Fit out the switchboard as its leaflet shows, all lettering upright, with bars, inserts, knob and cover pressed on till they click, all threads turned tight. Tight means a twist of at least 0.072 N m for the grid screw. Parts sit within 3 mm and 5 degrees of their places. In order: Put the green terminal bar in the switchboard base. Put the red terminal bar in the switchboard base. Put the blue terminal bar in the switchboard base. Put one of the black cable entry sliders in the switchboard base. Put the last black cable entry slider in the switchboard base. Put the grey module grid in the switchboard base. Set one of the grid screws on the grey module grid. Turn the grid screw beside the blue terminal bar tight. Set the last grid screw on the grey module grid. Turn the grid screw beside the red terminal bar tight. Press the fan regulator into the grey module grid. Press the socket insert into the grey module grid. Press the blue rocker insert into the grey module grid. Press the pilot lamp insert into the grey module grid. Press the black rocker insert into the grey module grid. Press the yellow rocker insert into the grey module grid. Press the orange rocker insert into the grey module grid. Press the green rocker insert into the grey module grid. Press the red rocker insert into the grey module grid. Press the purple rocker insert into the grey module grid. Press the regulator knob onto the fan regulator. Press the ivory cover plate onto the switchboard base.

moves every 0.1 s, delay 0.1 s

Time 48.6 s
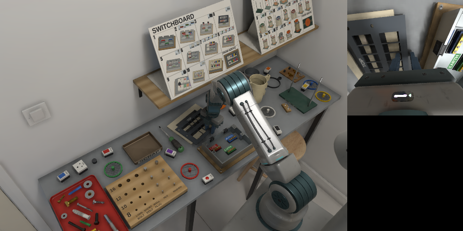C548 R547794491500600500573500431027e549669434

hold
R501500500500500500473
hold
hold
hold
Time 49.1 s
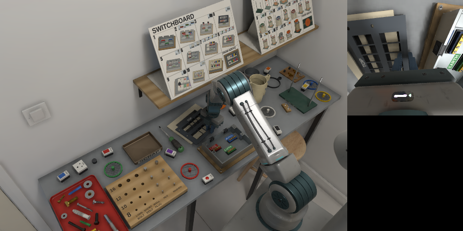C548 R548794491500600500573500431016e550668434

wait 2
R500495500502500502500
R500491500504500504500
R500486500505500506500
R500483499505500506500
R503475495503501504500
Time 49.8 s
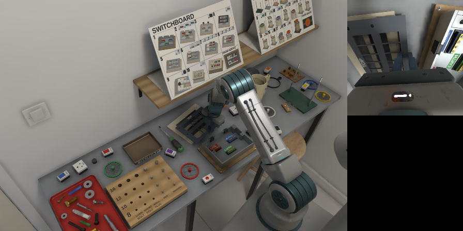C548 R548792491497600504573505431016e553664433

R507469488500502502500
R517468478498504500500
R526472469497505499500
R534481461497506498500
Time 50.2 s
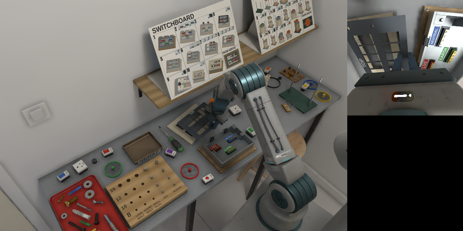C548 R551781486492599507570510430016e558654427

R539490456497507497500
R541498454497507496500
R541502454498506496500
R537505458498505497500
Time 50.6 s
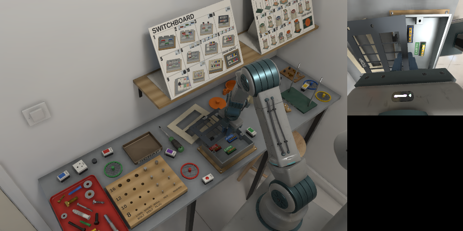C548 R565775469496600504564505423016e564643418

R530507463498504498500
R520508475498503498500
R511508485
R504505493
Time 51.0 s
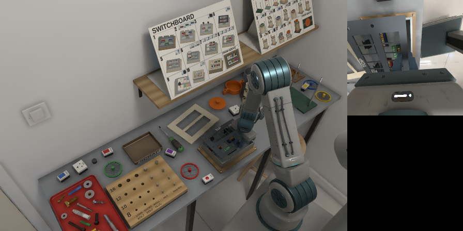C548 R577778454500600501559501419016e570640416

hold
hold
hold
hold
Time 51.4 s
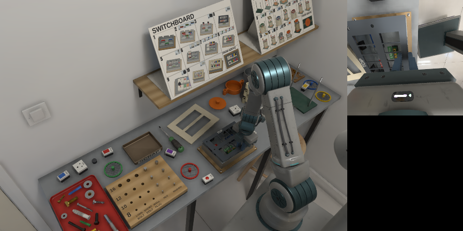C548 R578779452500600501559501419016e570640416

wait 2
R500502499500501500500
R500503499
R500504499
R500503500
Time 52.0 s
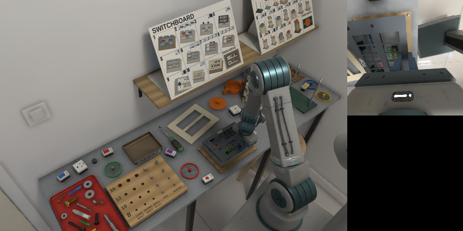C548 R578780452500600501558500419016e570641417

R500504500
R500505500
R500506500
R500506500500501500510
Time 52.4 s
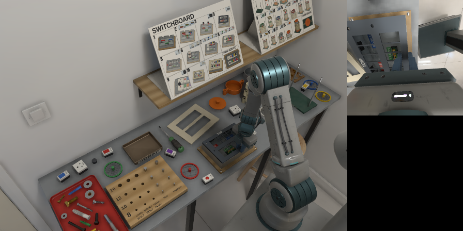C548 R578782452500600501558501419016e570642419

R500504500500501500506
hold
hold
hold
